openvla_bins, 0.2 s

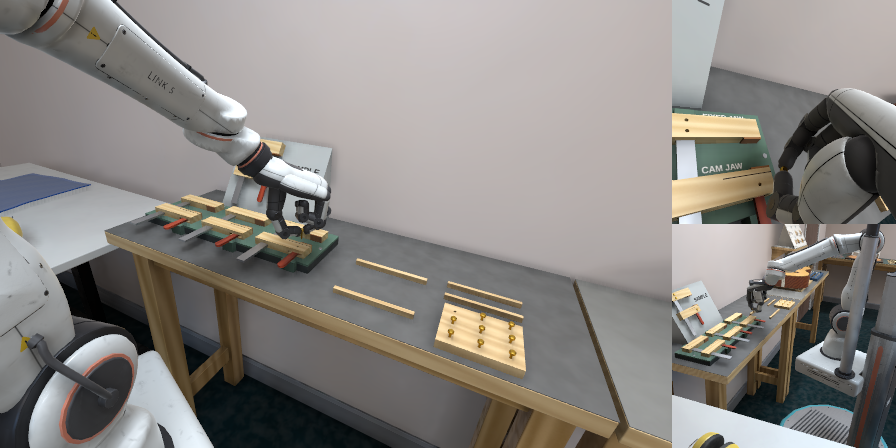R -70 26 697, 4 89 46, 90 -23 37, 0, tips 25 54 154, 27 79 157, 9 64 89, -15 61 79, -31 59 72. Base. Camera 392, 6 -91 -42

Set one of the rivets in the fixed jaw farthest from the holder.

97 117 147 128 128 128 0 128 128 128 128 128 128 128 128 128 128 128 128 128 128 128 128 128 128
